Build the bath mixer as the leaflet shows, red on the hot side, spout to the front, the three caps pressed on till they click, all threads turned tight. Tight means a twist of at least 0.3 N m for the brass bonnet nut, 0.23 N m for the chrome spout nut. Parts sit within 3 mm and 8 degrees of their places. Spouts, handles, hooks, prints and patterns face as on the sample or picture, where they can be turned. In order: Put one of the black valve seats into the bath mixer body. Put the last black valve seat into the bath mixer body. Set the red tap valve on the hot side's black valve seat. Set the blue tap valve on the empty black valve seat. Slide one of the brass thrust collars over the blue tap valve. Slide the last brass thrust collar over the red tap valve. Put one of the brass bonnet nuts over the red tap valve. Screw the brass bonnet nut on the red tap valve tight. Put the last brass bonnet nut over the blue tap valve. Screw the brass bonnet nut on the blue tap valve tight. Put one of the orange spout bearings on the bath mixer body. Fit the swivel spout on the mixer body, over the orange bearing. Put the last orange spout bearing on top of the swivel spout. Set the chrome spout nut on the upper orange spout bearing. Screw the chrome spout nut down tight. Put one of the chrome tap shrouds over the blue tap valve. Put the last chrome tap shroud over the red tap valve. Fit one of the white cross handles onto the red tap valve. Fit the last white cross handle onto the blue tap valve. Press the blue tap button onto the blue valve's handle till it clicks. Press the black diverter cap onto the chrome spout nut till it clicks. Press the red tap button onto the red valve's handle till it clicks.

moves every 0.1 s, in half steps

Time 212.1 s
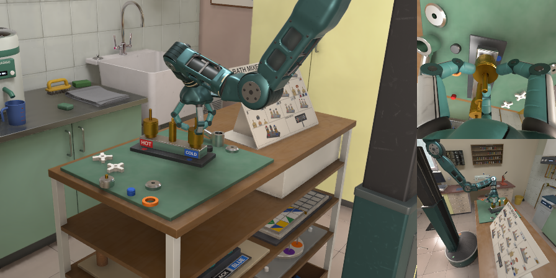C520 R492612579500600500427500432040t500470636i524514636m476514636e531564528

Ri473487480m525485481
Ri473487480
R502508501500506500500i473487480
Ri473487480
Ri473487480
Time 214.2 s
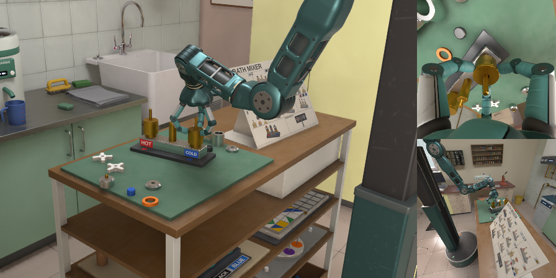C520 R492613579500600499482499402045t500468640i527515636m475515636e540569523

Rt500520486i476486483m524486483
Rt500521485i474485480m526485479
R499498502500504500500t500520487
R499498502500506500500
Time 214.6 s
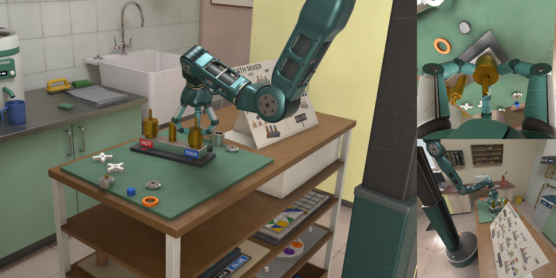C520 R492613579500600499492499400040t500470638i525514635m476514636e541570522

R499498502502508501500t500517489i476486483m524486482
R499498502502514501500t500519487i474485480m526485479
R499498502500518500500
R499498502500514500500
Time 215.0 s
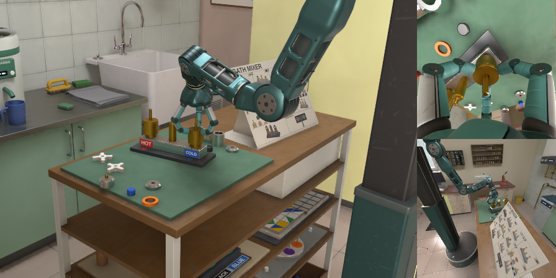C520 R492613579500600499485499401040t500470638i525514635m477514635e540570522

hold
hold
R500498500500514500500
R500498500500520500500
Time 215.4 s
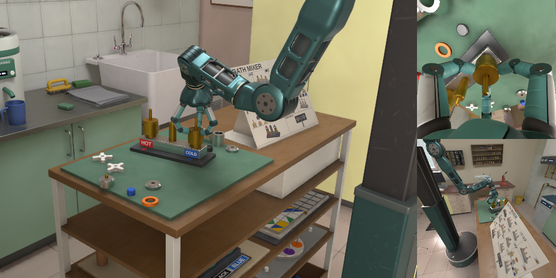C520 R492613579500600500482499402040t500470638i525514635m477513635e540569522

R501498503500516500500
Rm524486480
hold
hold
R503496503t500511495i485492492m513492492
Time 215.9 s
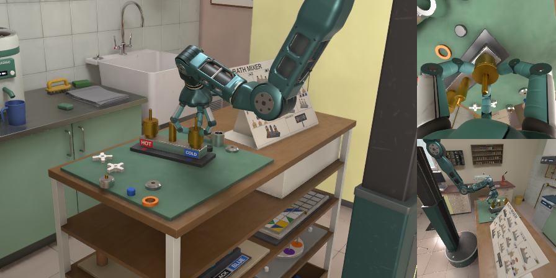C520 R491613578500600500477500403040t500469638i525514635m478513635e539569523

Rt500499500i499500500m501500500
R503494503i501500500m499500500
R503492503t500498503i501501500m499501500
R503488503i501501500m499501499
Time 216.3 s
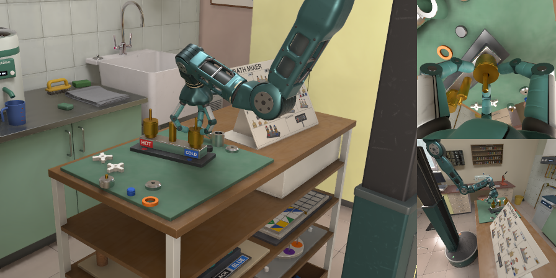C520 R492612579500600500475500403045t500466640i527515636m476514636e539569523

R502480501t500498504i502501501m499501499
R501466498t500499501
R497452490t500502498i501500500m497502500
R488440466t500503494
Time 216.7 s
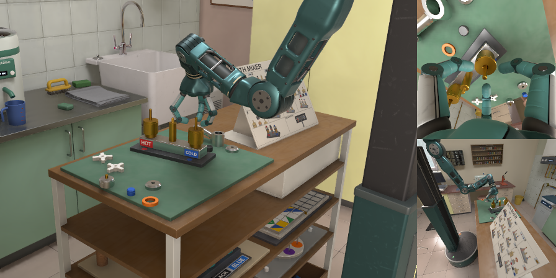C520 R492604577500600500475500403047t500467640i528516637m474515636e538568524

R478438440500502500500
R470460416m499501501
R464492401
R464520397
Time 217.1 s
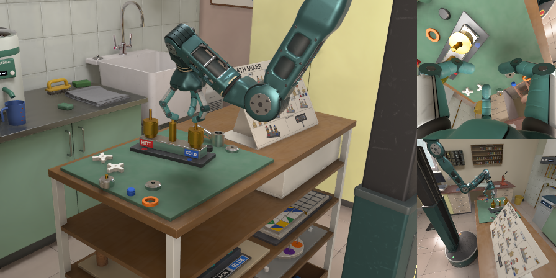C520 R485597559499600500474500403048t500468636i528516636m472516636e535568518

R463534398498502499500
R466544402
R465548404498502499500
R467552406
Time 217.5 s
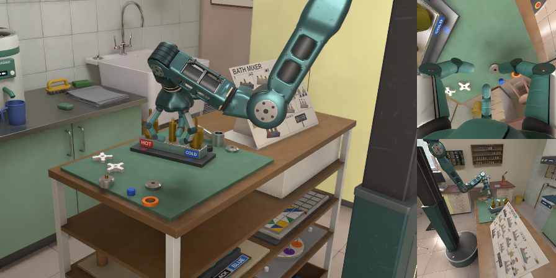C520 R478607539500600500472500404048t500468636i528516636m472516637e534570510

R467556406
R468558409499502502500
R467560411
R469560413
